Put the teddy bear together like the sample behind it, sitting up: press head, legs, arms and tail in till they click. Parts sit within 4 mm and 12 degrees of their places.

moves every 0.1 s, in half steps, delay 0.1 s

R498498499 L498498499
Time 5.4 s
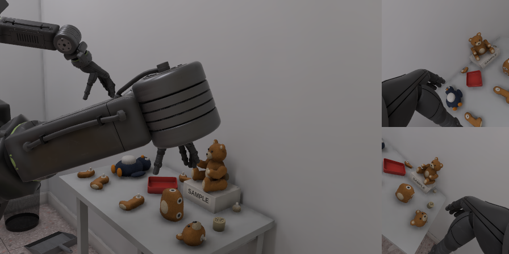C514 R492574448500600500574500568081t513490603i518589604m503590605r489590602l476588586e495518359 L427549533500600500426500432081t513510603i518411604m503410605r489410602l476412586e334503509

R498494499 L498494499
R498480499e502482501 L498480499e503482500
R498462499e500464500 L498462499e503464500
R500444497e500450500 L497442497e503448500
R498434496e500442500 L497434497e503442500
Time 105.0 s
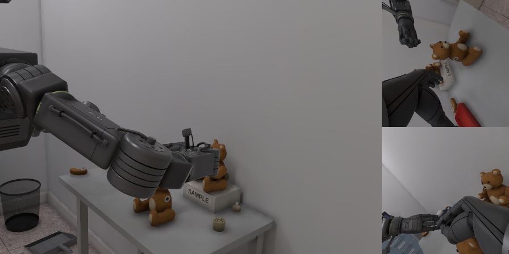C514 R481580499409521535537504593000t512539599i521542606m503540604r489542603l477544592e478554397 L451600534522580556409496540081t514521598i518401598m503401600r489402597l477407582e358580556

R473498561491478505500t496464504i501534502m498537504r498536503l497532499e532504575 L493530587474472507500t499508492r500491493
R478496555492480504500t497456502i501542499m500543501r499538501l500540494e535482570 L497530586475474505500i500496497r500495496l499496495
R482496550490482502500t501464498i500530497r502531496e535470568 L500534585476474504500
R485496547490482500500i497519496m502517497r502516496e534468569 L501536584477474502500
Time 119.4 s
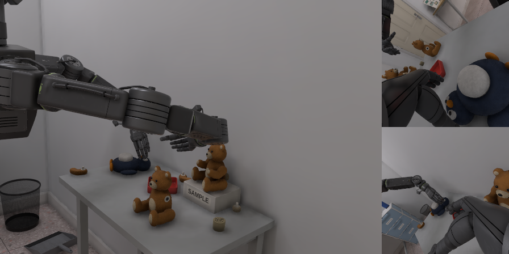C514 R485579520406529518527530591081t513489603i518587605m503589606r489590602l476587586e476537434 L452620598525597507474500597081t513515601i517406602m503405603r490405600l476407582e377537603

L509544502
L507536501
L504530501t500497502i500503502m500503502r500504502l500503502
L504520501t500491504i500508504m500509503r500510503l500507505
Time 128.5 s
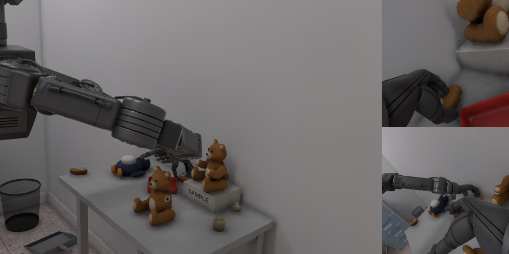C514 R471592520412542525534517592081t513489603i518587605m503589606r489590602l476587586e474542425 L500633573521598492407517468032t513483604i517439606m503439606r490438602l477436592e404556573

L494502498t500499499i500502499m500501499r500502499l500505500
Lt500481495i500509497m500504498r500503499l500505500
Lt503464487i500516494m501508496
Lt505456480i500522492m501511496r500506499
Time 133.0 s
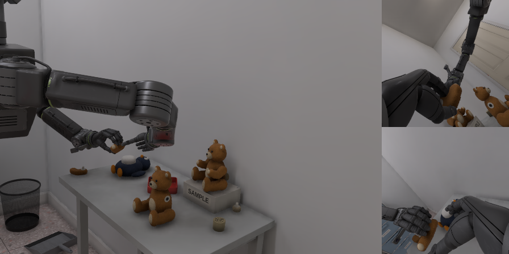C514 R451593549413541525535518592081t513489603i518588605m503589606r489590602l476587586e478537450 L436599554576539449472592528025t513481604i517443605m504443606r489440601l477447592e335567601

R455520507
R456520510498506499500
R458518510t500505502i500497501m500498500r500498500l500497501
R467514509500502500500t500510502i500492501m500492500r500492500l500493504
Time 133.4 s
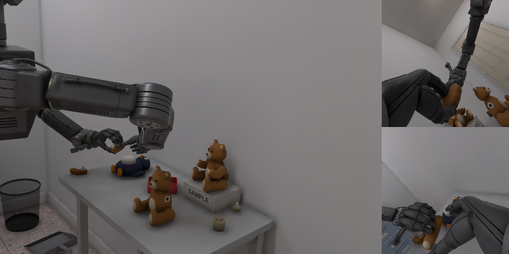C514 R444596550414541529539518590081t513489603i518588605m503589606r489590602l476587586e477538451 L436599554576539449472592528025t513481604i517443605m504443606r489440601l477447592e335567602

R475510505t500513501i500489500m500489499r500488500l500491504
R482508503t500507500m500489499r500489500l500495502
Ri500504499m500495500r500496500l500497501
Rt500506500i500501500r500498500e499496507
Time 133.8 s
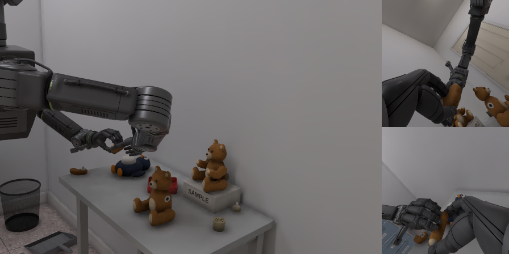C514 R440598552414541530540518590066t513500605i518579606m504578605r489578602l477578591e477540453 L436599554576539449472592528025t513481604i517443605m504443606r490440601l477447592e335567602

Rt501525499i500490501m500496500
Rt502541494i499478501m500491499
Rt503544491i499476500m500489499 L498500496
Rt504544489i499473499m500487499r500498500l500499501 Lt503467487m499512495r501504500
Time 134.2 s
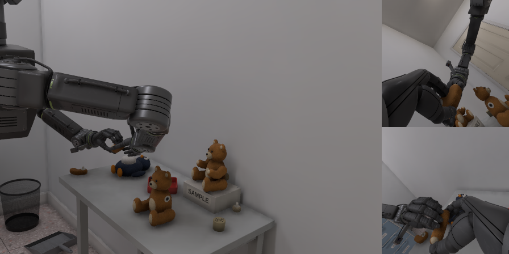C514 R439598552414541530540518590061t512504605i518581606m503576605r490576602l477577591e477540453 L436599554576539449472592528025t512481604i517443605m504443606r489440601l477447592e335567601

Ri499472498r500496500l500497501
Rt505543488m501487498r500497500 Lt502474492i500513496m500509496r501503500
Rm501488498 L498498496t501491498i501504499m500503499r500501500
Rt504540490i499474499 Lt501500500i500499500m501499500r500500499l500499500
Rt503533494i498479500m501491499 Lt500501500i500499500m500498500r500499500l500498500
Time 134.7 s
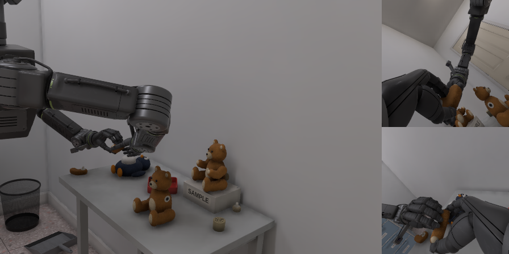C514 R439598552414541530540518590060t512505605i518581605m503575605r490573602l477574592e477540453 L436599554576539449472592528026t511482604i516443605m504443606r490439602l477447592e335567601

Rt503524497i498484500m501494499 Lt500501500i500498500m500498500r500498500l500497500
Rt502516499i498489501m501496500 Lt500501500i500497500m500497500r500497500l500497500
Rt502511500i499492501m501497500 Lt501504499i501494500m500495500r500494500l500493500
Rt501508500i499494501m501498500 Lt501508500i501488500m500491500r500489500l501488500
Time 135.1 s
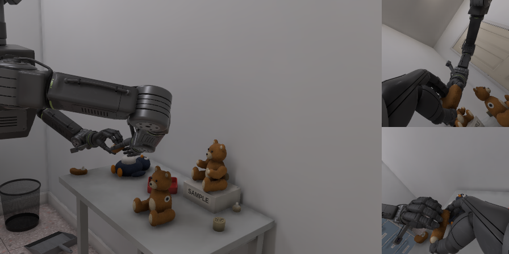C514 R439598552414541530540518590061t513504605i518581605m503575605r490573602l477574592e477540453 L436599554576539449472592528031t511484605i516441605m504441606r489437602l476444592e335567601

Rt501509500i499492501 Lt501506500i502487499m500492499r500491500l500488500
Rt501517499i499488501m500496500 Lt501503500i501492499r500496500l500491499
Rt501528497i499482501m500493499 Li501500500r500501500
Rt501529496m501492499 Li500503501r500503500
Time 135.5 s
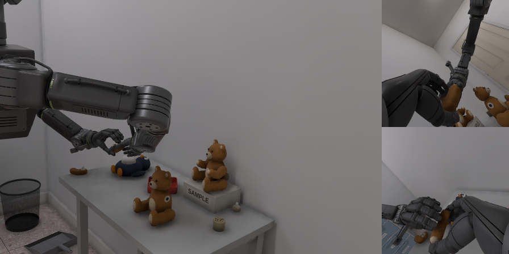C514 R440598552414541530540518590062t513503605i518581605m503575605r490573602l477574592e477540453 L436599554576539449472592528048t512491604i518428605m504432605r489427602l477431592e335567601

Rt501527496i499481500r500498500l500499500 L498498499r500503500
Rt501524497i499482500
Rt501521498i499485500m501493499 L497498500t500499500
Rt501516499i499488501m501495500
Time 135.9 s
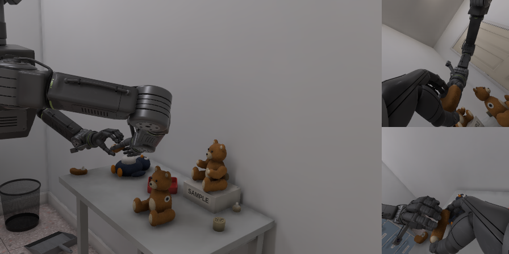C514 R440598552414541530540518590061t513505605i518581605m503575605r490571602l477573592e477540454 L436599554576539449472592528047t513491604i518431606m504431605r489430602l477429591e335567601

Rt500512500i499490501m501496500
Rt500508500i499492501m501497500 L494496501
Rt500506500i499493501m501498500 L490494502
R500496497t500510500i499491501m501497500 L482490509
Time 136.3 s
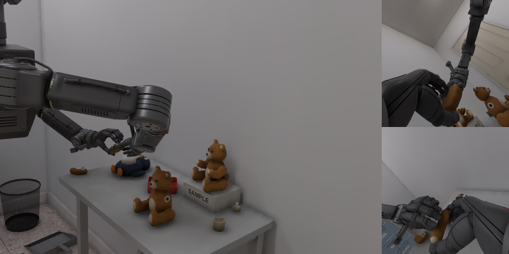C514 R440598552414541530540518590062t513503605i518581605m503575605r490571602l477573592e477540453 L435599554576539449472592528046t513490604i518431606m504431605r489430602l477429591e335567602

R504492493500502500500t501515500i499489501m500496500 L474486515
R516482484503504500500t501516500 L469484519
R528470472506508499500i499489501 L469484519
R548454457510512498500 L477488512
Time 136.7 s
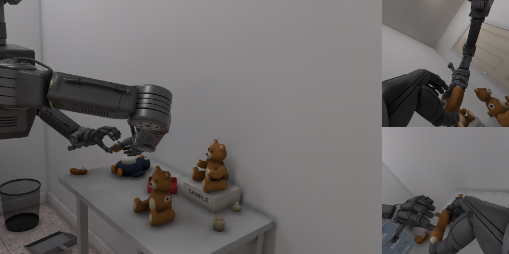C514 R440597551414541531541518590062t513503605i518581605m503575605r490571602l477573592e477539452 L432597556576539449472592528046t513490604i518431606m504431605r489430602l477429591e332564602

R565442442511516496500i499488501 L485492506500502500500
R580432431512520495500t501517499m501495499 L498494496498504506500
R589430423512522492500i499487501 L509494489494504513500
R596432418512524492500 L522494479492506525500
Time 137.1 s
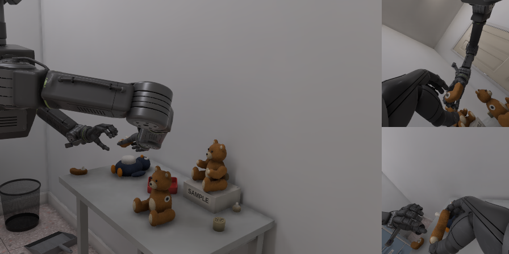C514 R450589544418541539548513587062t513503605i518581605m503575605r490571602l477573592e477536440 L429596558576539448471592528046t513490604i518431606m504431605r489430602l477429591e329562603

R600438414510524490500t500517499m501496500 L533492470488508537500
R601446409507526488500t500516499i498488501 L544494459483508549500
R603454406504526485500t500515500 L553494451479508558500
R602466405500528484500t501514500 L560498443476504563500
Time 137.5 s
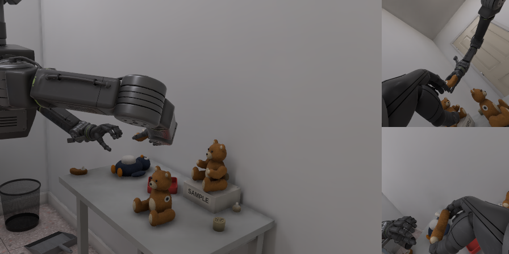C514 R466580531426543552560505580062t513503604i518581605m503575605r490571602l477573592e474530423 L434595554566548443457587524046t513490604i518431606m504431605r489431602l477429591e333561604

R600480401498528483500i499489501 L565500440475500568500t500503500i500497499m500497500r500498500l500497500
R595496397494528482500t501517500i499488501 L568506437475492568500t500509500i500492499m500492500r500492500l500492499
R589510395488526480500t501519499i499487501m501495500 L568510437477486566500t500514500i500487500m500487500r500487500l500489497
R581530395484524479500t501521499i499486501 L565516437478482562500t500516499i500487500m500485500r500485500l500489495
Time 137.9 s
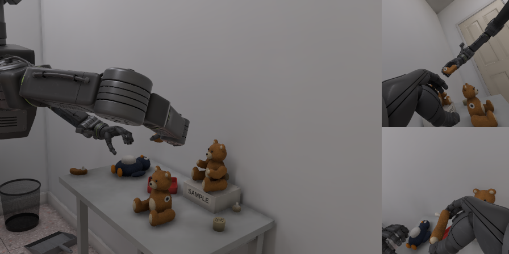C514 R483576516440549563572499570062t513503605i518580605m503574605r490571602l477573592e468526409 L443596544546560434429569513053t513493604i518428605m504428605r489428602l476425591e345559606

R569546397479522478500t501524498i499484501m501494500 L562520437477476556500i500492500
R553568401474520478500m501494499 L558526439477472551500i500495500r500494500l500497499
R538584407471516479500i499483501m501493499 L557530440476466545500t500502500i500497500r500498500
R518600419470512480500t501524497 L557536440475462539500
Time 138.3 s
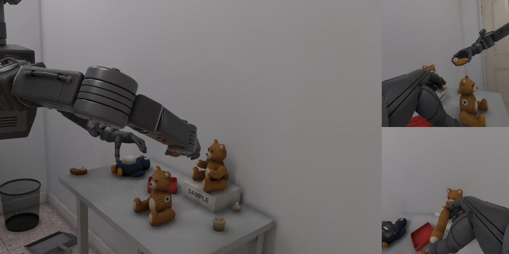C514 R495582500454562564580497560061t513504605i518581605m503575605r490571602l477573592e462525400 L454599534533564431410543497081t513508603i518414605m504413605r489413602l476414587e356565601

R499612432468506482500 L557542440474456535500l500499499
R481618448468502482500 L558548442472450531500
R469618462471498484500t501521498i498485500m501494499 L557552443468446526500e512622347
R465604476475496487500t501518499i498486501m501495500 L554554444468446520500
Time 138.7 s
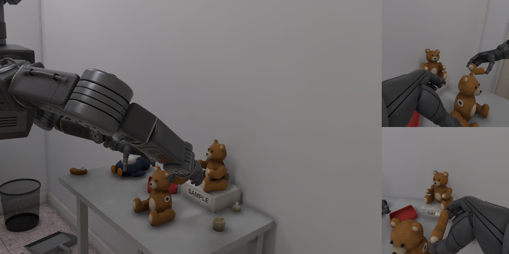C514 R498600488464576555582498557061t513504604i518581605m503574605r490571602l477573592e460527398 L463605524534561429406522473081t513509604i518413605m504413605r489412602l477416588e360585585

R466588485479494491500t501514500i498489501m501496500 L550556445469448516500
R472560493t501510500i499491501m501497500 L546554447475456511500
R480538496493496496500t501509500i499491501 L542552452481464508500
Rt501514500i499489501 L537546452486476504500
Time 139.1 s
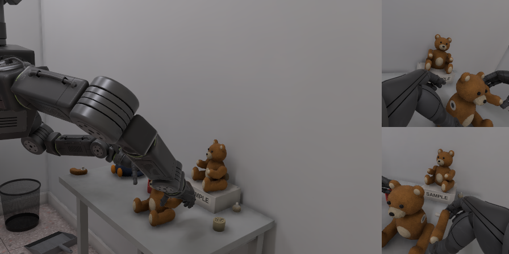C514 R493615484468583545581500559062t513503605i518581605m503575605r490571602l477573592e462531401 L472613515548553430416506447081t513509604i518414605m504413605r489412602l477416588e362599561

R493506502t500518499i499487501m501495499 L534540455492484501500t500495501i500502500m500503500r500503500l500503502
R496500502498500499500 L526534462t500489501i500507500m500509500r500509500l500508504
Rt500518499 L521524471t500486501i500510500m500512500r500512500l500511503
L512516482t500489500i500508499m500512500r500512500l500510502
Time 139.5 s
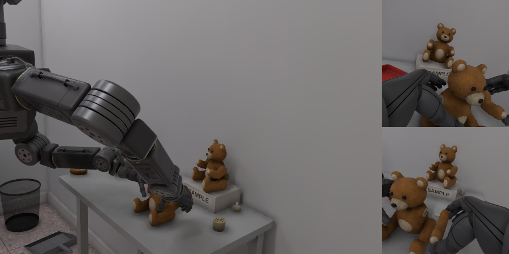C514 R492618484468584543580500559061t513503604i518580605m504574605r490571602l477573592e463532401 L479619508554549432422500438074t513504605i518417606m504417605r489416602l477420590e365603546

Rt501517500m501496500 L506508489t500491499i500509499m500512500r500512500l500507501
Rt501516500 Lt500490500i500511500m500499500r500512500l500505500
Lt500492500i500502500m500501500r500501500l500499500
Rt501519499i498486501m501495500 Lt501474497i499508500m500505499r500502500l500498500
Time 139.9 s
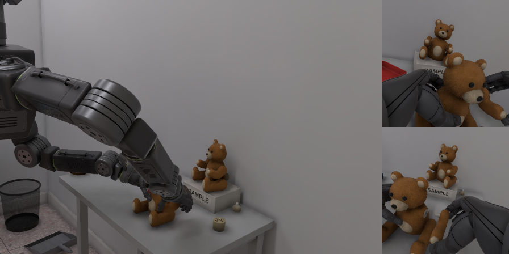C514 R492618484468585543581500559062t513503605i518580605m504575605r490571602l477573592e463532401 L481621506555549433422501437055t513495604i518429605m504427605r489429602l477431592e366603542

Rt502525497i498483500m501493499 Lt502458489i499517498m500511498r500504500
Rt502527497i498482500 Lt502455486i499522497m500513498
Rt502526497 Lt502455485i499525496m500515498r501506500l500501500
Rt501523498i499484501m501494499 Lm500516498l500503500
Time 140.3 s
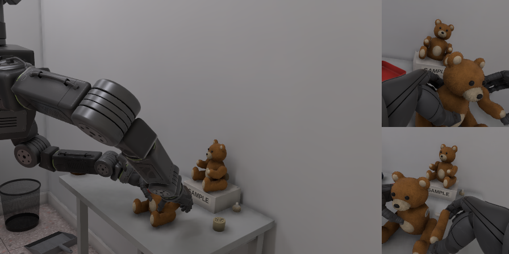C514 R492618484468585543581500559061t513504605i518580605m504574605r490571602l477573592e463532401 L481621505555549433422501437052t514491605i518428605m504426605r489428602l477429592e366603542

Rt501519499i499486501m501495500
Rt501517499i499487501 Lt501456484
Rt501516499
Rm501495499
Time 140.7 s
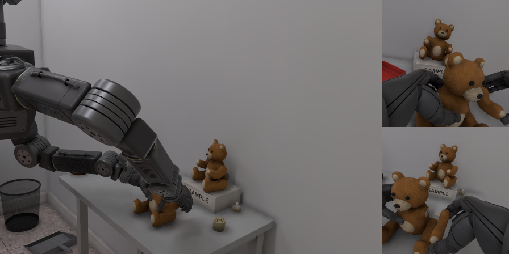C514 R492618484468585543581500559061t513504605i518581605m504575605r490571602l477573592e463532401 L481621506555549433422501437052t515491605i517428605m504426605r489428602l477432592e366603542

Rt501516499
R497498503t501515500
Rt501514500i499488501m501496500
Rm501497500
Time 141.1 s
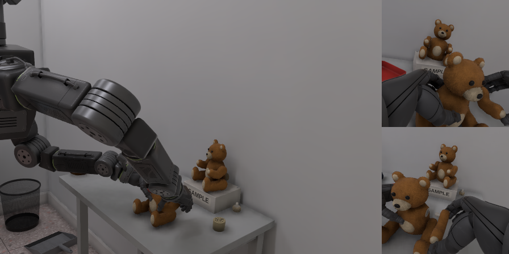C514 R492618484468585543581500559062t513503604i518580605m504574605r490571602l477573592e463532401 L481621506555549433422501437052t514491605i517428605m504426605r489428602l477432592e366603542

R497498503t501517499i499488501m501496500
Rt501519499i498486501 Lt500456484m500516497
Rt501520499
Rt501518499
Ri499486501
R497498503498498499500
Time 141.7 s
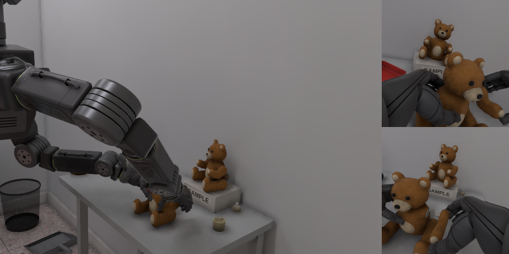C514 R492618485468585543581500559062t513503604i517580605m504575605r490571602l477573592e463532402 L481621505555549433422501437052t514491605i517428605m503426605r489428602l477432592e366603542

R496502507497494500500 Lt499456484i500525495
R494504513496490499500
R490508518493488499500
R489506520494490498500t500517499
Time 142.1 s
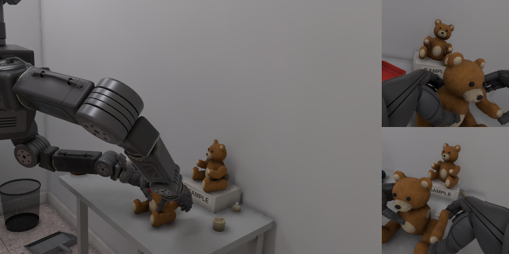C514 R491618486467585541579501562062t513503604i518580605m504575605r490571602l477573592e464531403 L481621505555549433422501437052t513491605i518428605m503426605r489428602l477432592e366603542

R488504518496492499500
R487500515
R486498514
R486498514500500500500
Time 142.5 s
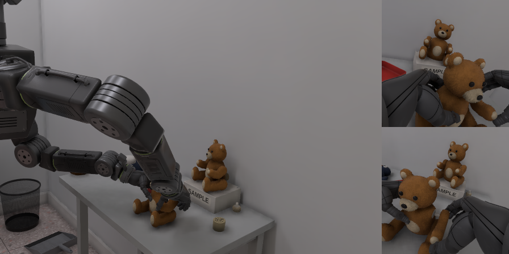C514 R490619488466586537576502565062t513503604i518580605m504575605r490571602l477573592e467530407 L481621506555549433422501437052t513491605i518428605m503426605r489428602l477432592e366603542

R484498516 L498502499
R484498516 L500502497
R486498514 L502502494
R486498514 L505502494
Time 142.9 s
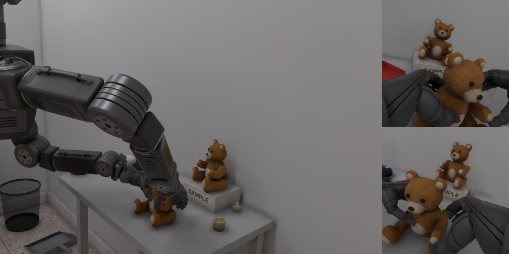C514 R488619491466586537576502565062t512503604i518580605m504574605r490571602l477573592e468530408 L481621505555549433422501437052t513491605i518428605m503426605r489428602l477432592e366603542

R483498514t502517500i499487501 L506502489e516496503
R482498516 L507502488e518494507
R483498517 L509502486e519494508
Rt504522499i501488501m502494500 Lt505455484i500524496m501514497
